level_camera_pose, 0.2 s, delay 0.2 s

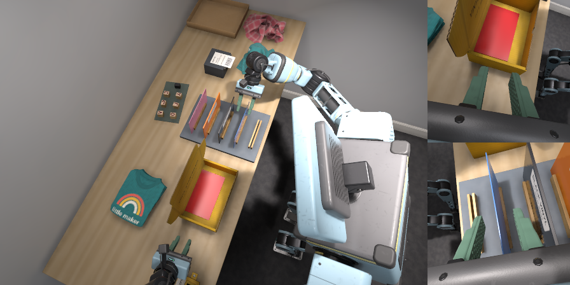R 81 967 568, -23 77 -60, -93 0 36, 40. L -154 920 29, 20 74 65, 96 -1 -29, 30. Base. Camera 1126, -5 92 39, 100 5 0
R520742392477577440407500536040 L462730257520574565596499471030 B500500500

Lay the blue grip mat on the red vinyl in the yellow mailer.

R519746388477577440407500536040
